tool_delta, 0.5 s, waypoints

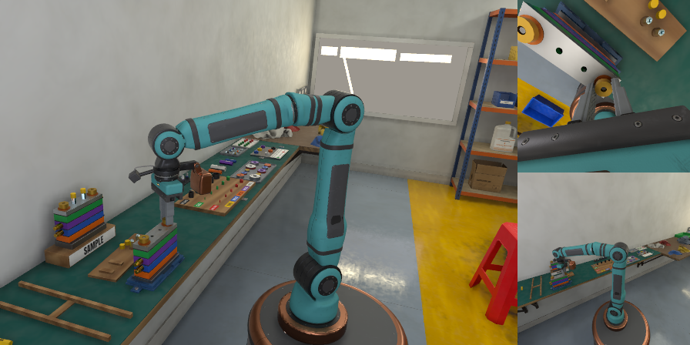R -229 504 1028, 0 100 0, -58 0 82, 25. Base. Camera 1442, 2 32 95, 100 -6 0

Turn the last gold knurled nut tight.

R500500500500500495515 B500500500
